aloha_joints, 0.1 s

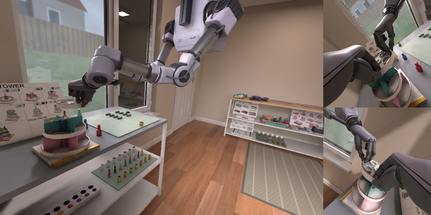R joints 20 -7 86 41 -68 -39, 589 -59 228, 12 43 -89, 72 58 38, 0, tips 15 41 124, 21 54 126, 5 54 125, -12 43 56, -28 40 51. L joints 29 -7 74 46 -75 -64, 613 51 229, 16 -33 -93, -40 84 -37, 0, tips 15 -42 123, 21 -53 125, 5 -53 125, -12 -43 56, -28 -40 51. Torso joints 667. Base. Camera 614 747 390, -47 -85 -24, -88 46 8
[0.511, -0.115, 1.291, 0.805, -1.305, -1.116, 0.00, 0.015, -0.042, 0.123, 0.021, -0.053, 0.125, 0.005, -0.053, 0.125, -0.012, -0.043, 0.056, -0.028, -0.040, 0.051, 0.341, -0.125, 1.509, 0.717, -1.180, -0.686, 0.00, 0.015, 0.041, 0.124, 0.021, 0.054, 0.126, 0.005, 0.054, 0.125, -0.012, 0.043, 0.056, -0.028, 0.040, 0.051, 0.667, 0.000, 0.000, 0.000]

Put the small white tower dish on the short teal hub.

[0.511, -0.119, 1.290, 0.804, -1.301, -1.115, 0.00, 0.019, -0.068, 0.110, 0.020, -0.038, 0.119, 0.005, -0.038, 0.116, -0.012, -0.043, 0.056, -0.027, -0.040, 0.051, 0.341, -0.121, 1.510, 0.722, -1.180, -0.687, 0.00, 0.018, 0.063, 0.115, 0.020, 0.039, 0.119, 0.005, 0.047, 0.121, -0.012, 0.043, 0.056, -0.027, 0.040, 0.051, 0.668, 0.000, 0.013, 0.000]
